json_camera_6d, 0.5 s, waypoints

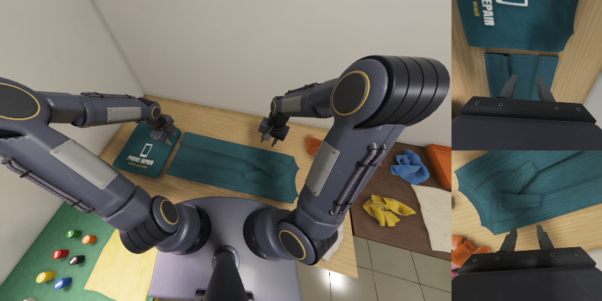R 198 -41 715, 0 49 87, -88 -41 24, 41. L -265 -60 737, 4 37 93, 26 -90 35, 43. Base. Head 3 60. Camera 1544, 0 -49 -87
{"right": {"position": [0.198, -0.041, 0.715], "rotation": [-0.477, 0.765, -0.432, -0.879, -0.414, 0.237], "gripper": 0.041}, "left": {"position": [-0.265, -0.060, 0.737], "rotation": [-0.966, -0.224, 0.129, 0.256, -0.900, 0.354], "gripper": 0.043}, "base": [0.000, 0.000, 0.000], "head": [0.051, 1.052]}

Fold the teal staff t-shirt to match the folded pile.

{"right": {"position": [0.198, -0.041, 0.715], "rotation": [-0.477, 0.765, -0.432, -0.879, -0.414, 0.237], "gripper": 0.041}, "left": {"position": [-0.220, -0.086, 0.752], "rotation": [-0.937, -0.304, 0.173, 0.347, -0.875, 0.338], "gripper": 0.043}, "base": [-0.006, -0.001, 0.090], "head": [0.054, 1.052]}
